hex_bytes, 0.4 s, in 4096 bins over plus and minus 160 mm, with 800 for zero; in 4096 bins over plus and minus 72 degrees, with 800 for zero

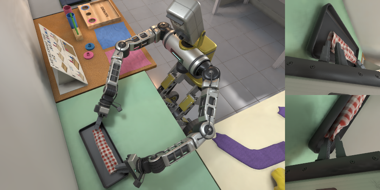R -259 990 454, -35 54 -76, 29 -72 -64, 14. L -125 990 234, -84 54 4, -43 -72 55, 13. Base. Camera 1022, -1 83 55, 100 1 0

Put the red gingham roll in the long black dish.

6DF86D562800800800CC693086E55F800800800CBB800800800
